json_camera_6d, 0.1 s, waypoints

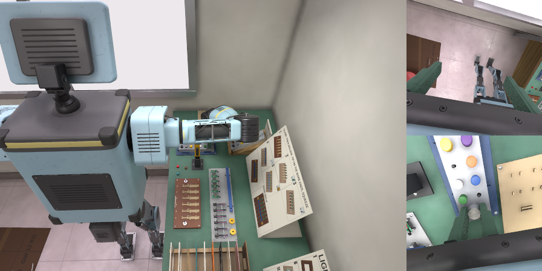R 33 42 1390, 0 63 78, -3 -78 63, 20. L -696 -324 1133, 0 63 77, 100 -3 2, 110. Base. Camera 1146, 0 -64 -77
{"right": {"position": [0.033, 0.042, 1.390], "rotation": [-1.000, 0.019, -0.021, -0.028, -0.777, 0.629], "gripper": 0.020}, "left": {"position": [-0.696, -0.324, 1.133], "rotation": [-0.034, -0.774, 0.633, 0.999, -0.026, 0.022], "gripper": 0.110}, "base": [0.000, 0.000, 0.000]}

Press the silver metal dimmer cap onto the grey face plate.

{"right": {"position": [0.033, 0.047, 1.396], "rotation": [-1.000, 0.013, -0.016, -0.020, -0.776, 0.630], "gripper": 0.000}, "left": {"position": [-0.696, -0.324, 1.133], "rotation": [-0.034, -0.774, 0.633, 0.999, -0.026, 0.022], "gripper": 0.110}, "base": [0.000, 0.000, 0.000]}
